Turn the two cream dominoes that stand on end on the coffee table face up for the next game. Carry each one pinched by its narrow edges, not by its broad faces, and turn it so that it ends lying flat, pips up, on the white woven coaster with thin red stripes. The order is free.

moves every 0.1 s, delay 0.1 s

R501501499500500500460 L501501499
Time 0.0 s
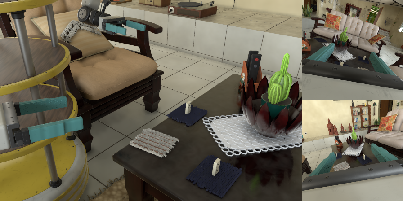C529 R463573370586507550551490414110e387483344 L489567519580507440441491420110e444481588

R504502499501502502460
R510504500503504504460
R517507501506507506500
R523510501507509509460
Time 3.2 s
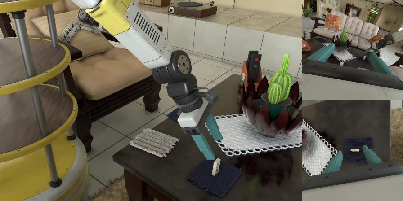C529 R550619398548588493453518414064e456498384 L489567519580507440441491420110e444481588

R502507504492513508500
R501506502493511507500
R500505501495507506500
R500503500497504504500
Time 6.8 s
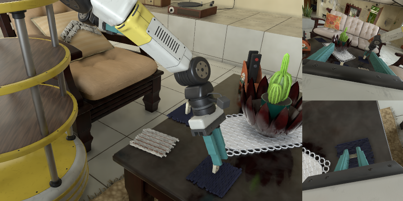C529 R555629396535589470435500424024e465512406 L489567519580507440441491420110e444481588

R496495500
hold
hold
hold
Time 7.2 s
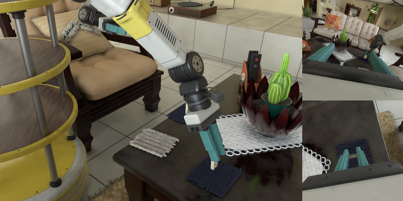C529 R553626396537587469435500424024e465507403 L489567519580507440441491420110e444481588

hold
hold
R492499505499501499508
R482498512498501498500
R472498519497502497500
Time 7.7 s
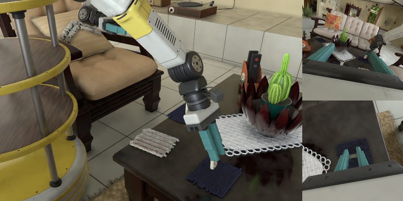C529 R552625397537587468435500424024e465505403 L489567519580507440441491420110e444481588

R465498525496503496500
R461498527494504496500
R460500527494504495500
R460503527493504493500
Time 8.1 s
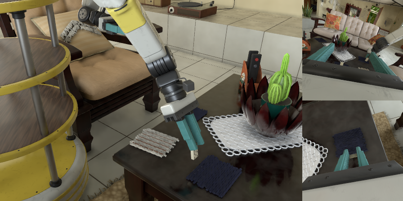C529 R537624407541582461432499427024e466499401 L489567519580507440441491420110e444481588

R461507527493505492500
R465511523493505493500
R472514519493504494500
R480515515
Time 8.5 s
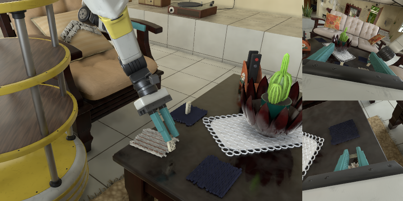C529 R520626418547573451427500431024e467505406 L489567519580507440441491420110e444481588

R486514511499501500500
R489512510503501503500
R489511512505500504500
R489512511506500505508
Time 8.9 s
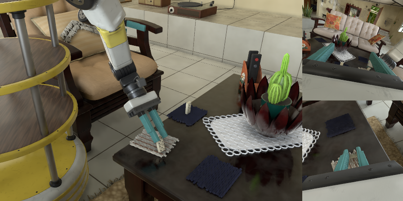C529 R513632424547571448426500433025e467512411 L489567519580507440441491420110e444481588

R490514510506500505500
R492515508506500505500
R494515506506500505500
R496515504505500505500
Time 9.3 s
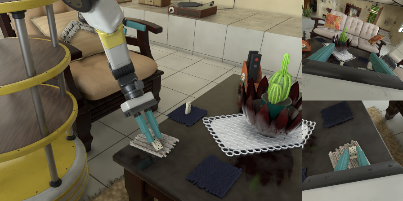C529 R508636429542578453426500433025e466513410 L489567519580507440441491420110e444481588

R497513503504500504500
R498508502503500502500
hold
hold
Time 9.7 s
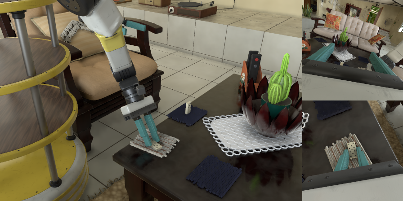C529 R507641431538582458426500433025e465515409 L489567519580507440441491420110e444481588

hold
R500501499500500500517
hold
hold
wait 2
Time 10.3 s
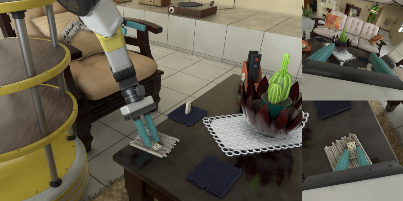C529 R507641431538582458426500433031e465515409 L489567519580507440441491420110e444481588

hold
R502497502501500501500
R503489507502500503500
R508483515503499505500
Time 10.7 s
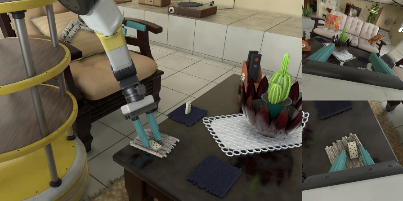C529 R507640431537583459426500433042e465514409 L489567519580507440441491420110e444481588

R516481525504498506500
R522482533505498506522
R525484537505498505500
R527487538504498504500
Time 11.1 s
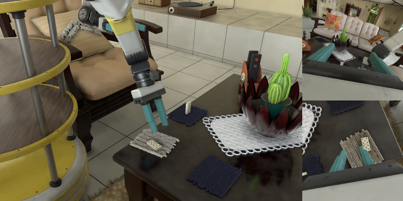C529 R514632444531588465428498431042e469507412 L489567519580507440441491420110e444481588

R527488538504498503500e508499525
R527489539504498503500e506501526
R527489538503497502500
R527488539503497501500
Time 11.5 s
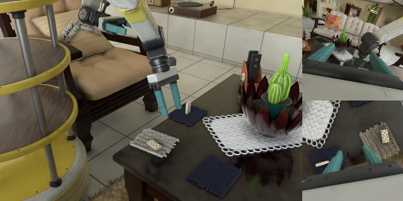C529 R526626461527592471430498428064e472506423 L489567519580507440441491420110e444481588

R527488539503498501500
R525489537502497501500
R523490535502497500500
R519495527502498500500
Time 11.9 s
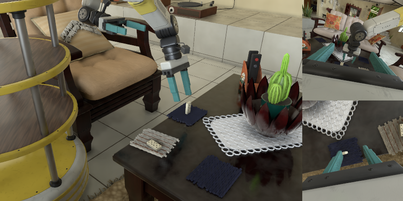C529 R537621478526593475433499425064e474507438 L489568519580507440441491420110e444481588

R512504514502498501500
R506507504
R503504500
hold
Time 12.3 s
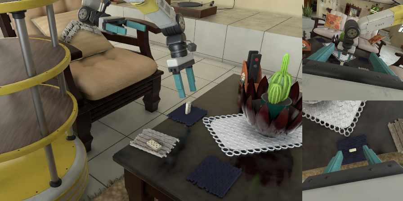C529 R541622484526594477435499424064e473510446 L489568519580507440441491420110e444481588

hold
R500500499501500500500
hold
hold
hold
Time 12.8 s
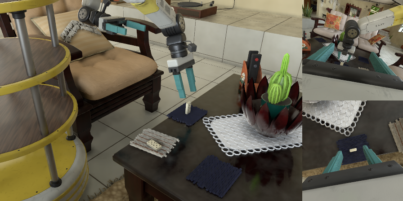C529 R542622484526594478435500424064e473510446 L489568519580507440441491420110e444481588

R502508497500500500478
R505516495
R505518495
R505517496
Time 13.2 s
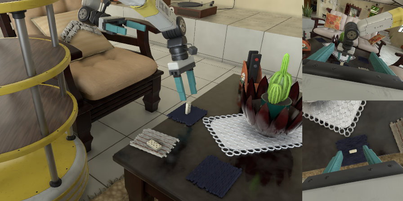C529 R543625483526594478435500424064e472513448 L489568519580507440441491420110e444481588

R505514496
R503511497
R502507498
hold
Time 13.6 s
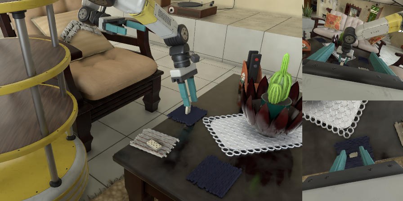C529 R545631482525594478435500424042e469518453 L489568519580507440441491420110e444481588

hold
R499500499500500500479
hold
hold
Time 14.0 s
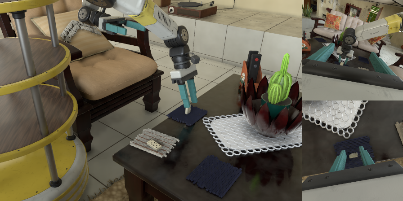C529 R545632482526594478435500424042e469519453 L489568519580507440441491420110e444481588

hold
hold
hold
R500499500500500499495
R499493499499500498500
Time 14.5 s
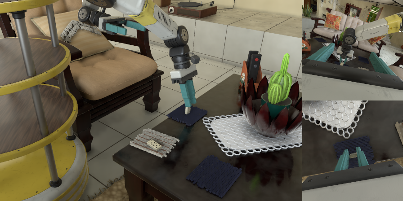C529 R545632482526594478435500424024e469519453 L489568519580507440441491420110e444481588

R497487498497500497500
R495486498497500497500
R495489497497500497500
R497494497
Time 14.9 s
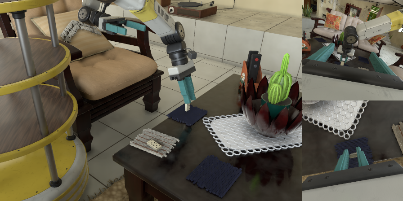C529 R544627481530592475435500424025e471514449 L489568519580507440441491420110e444481588

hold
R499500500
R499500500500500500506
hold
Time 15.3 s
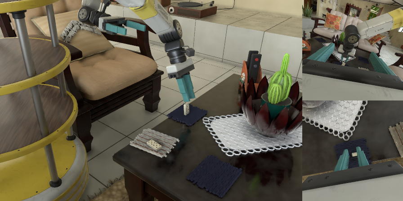C529 R543626481531591473435500424025e472512448 L489568519580507440441491420110e444481588

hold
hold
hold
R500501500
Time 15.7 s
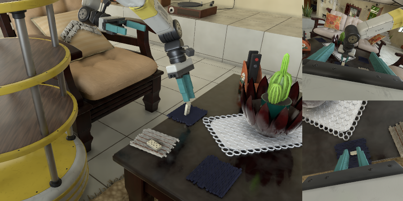C529 R543626481531591473435500424021e472512448 L489568519580507440441491420110e444481588

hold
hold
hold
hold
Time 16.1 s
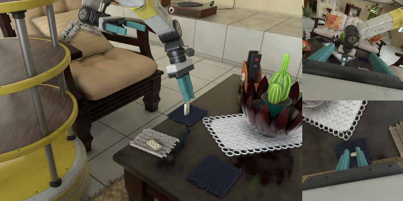C529 R543626481531591473435500424021e472512448 L489568519580507440441491420110e444481588

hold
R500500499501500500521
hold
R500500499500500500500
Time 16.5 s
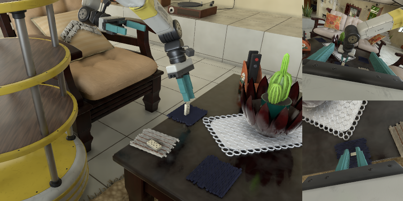C529 R543626481531591474435500424021e472512447 L489568519580507440441491420110e444481588

hold
hold
hold
R500502500
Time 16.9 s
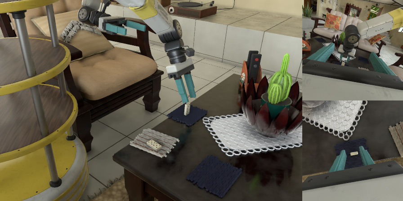C529 R543626481531591474435500424042e472512447 L489568519580507440441491420110e444481588

R500508498502501502500
R501513497504502504500
R502515495504503504500
R502513496
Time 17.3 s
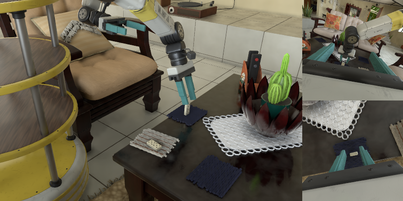C529 R543629480528593476434500425042e471515448 L489568519580507440441491420110e444481588

R501508498
R500503499
hold
R500500499500500500479
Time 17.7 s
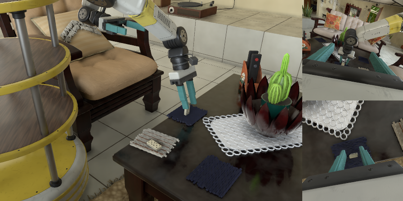C529 R543632479526594477433500426042e469518450 L489568519580507440441491420110e444481588

hold
hold
hold
hold
hold
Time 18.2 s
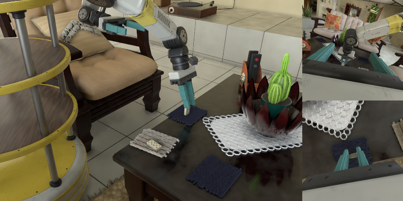C529 R543632479526594477433500426024e469518450 L489568519580507440441491420110e444481588

R500499499
R499493499499500499495
R497487498497500497500
R495487497497500497500
R495489498498500497500
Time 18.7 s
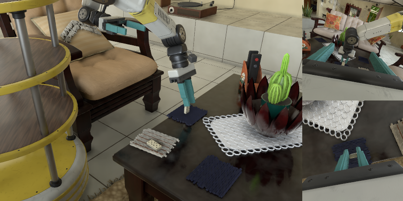C529 R543629479528593475433500426024e471515448 L489568519580507440441491420110e444481588

R497494498
R498498499499500500500
hold
hold
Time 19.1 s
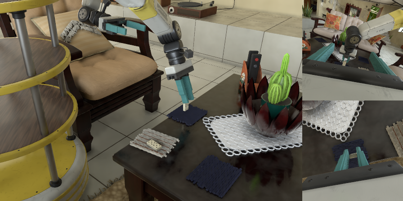C529 R541626478530591473433500426024e472511445 L489568519580507440441491420110e444481588

R494500490499500499508
R487498479498501498500
R481497467497502497500e502489467
R476497460496502497500
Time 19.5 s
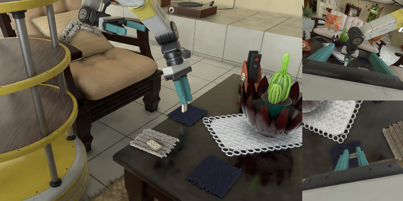C529 R539626474532590471432500426024e473509441 L489568519580507440441491420110e444481588

R473498455495502496500
R473499453494503495500
R474502453493503494500
R474505454493503493500
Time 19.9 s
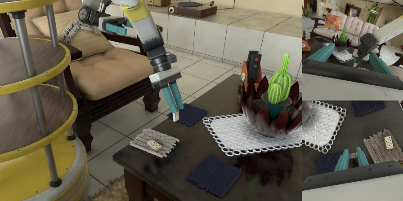C529 R528624455537586464430500429024e473504425 L489567519580507440441491420110e444481588

R476508458493504493500
R479512464493504494500
R483515478495502496500
R487516492
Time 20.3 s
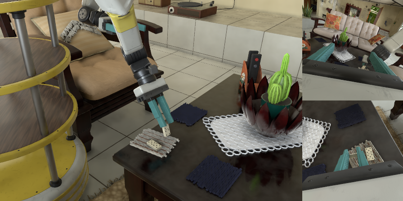C529 R518627436543577453426500432024e470506417 L489567519580507440441491420110e444481588

R489514503501501502500
R490510510504501504500
R489512512506500505508
R490514511506500505500
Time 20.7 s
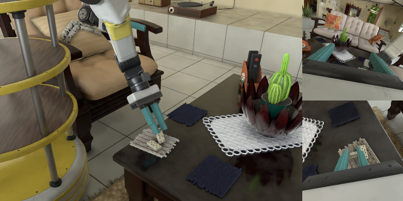C529 R513633436542578453426500433025e469510417 L489567519580507440441491420110e444481588

R491515509506500505500
R493515507506500505500
R495514505505500505500
R497512504504500504500
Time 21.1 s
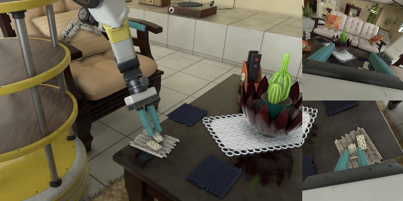C529 R509638440536584460426500433025e468512416 L489567519580507440441491420110e444481588

R498508503503500502500
hold
hold
hold
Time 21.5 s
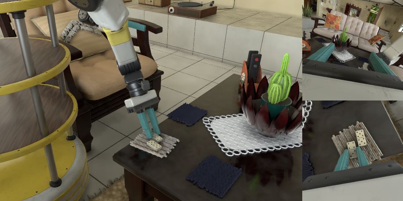C529 R508641442533587463426500433025e467514415 L489567519580507440441491420110e444481588

R500501499500500500518
hold
hold
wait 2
R501501500
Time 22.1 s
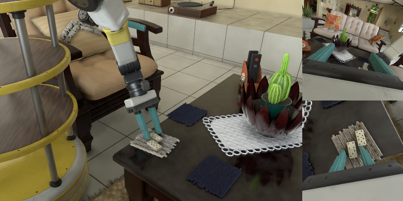C529 R508641442534587463426500433042e467514415 L489567519580507440441491420110e444481588

R500500500
R499493501
R497483501501500501500
R492473501503500503500
R487467502505500504500
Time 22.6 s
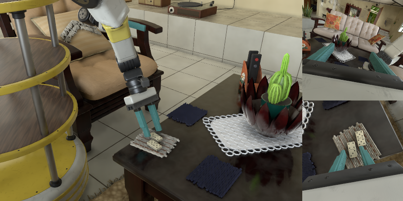C529 R507638442533587463426500433042e468511414 L489567519580507440441491420110e444481588

R482467501506500505500
R479473499506500505500
R482482499504500504500
R487490498502500503500
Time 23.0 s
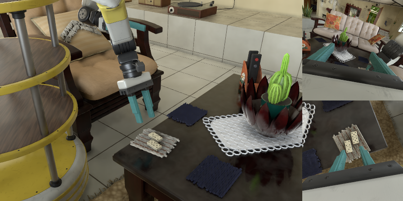C529 R499624443527592471426501433042e468497404 L489567519580507440441491420110e444481588

R493496499
hold
R500501499
hold
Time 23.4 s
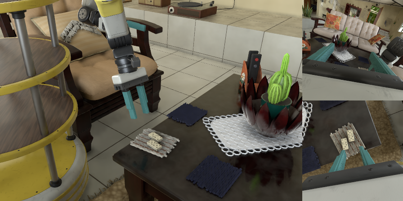C529 R496621442525593472426500433042e467494401 L489567519580507440441491420110e444481588

hold
hold
hold
hold
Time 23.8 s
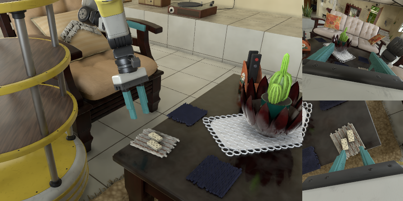C529 R496621442525593472426500433042e467494401 L489567519580507440441491420110e444481588

hold
hold
hold
hold
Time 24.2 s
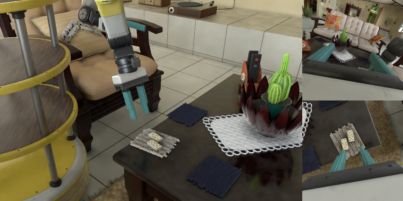C529 R496621442525593472426500433042e467494401 L489567519580507440441491420110e444481588

done
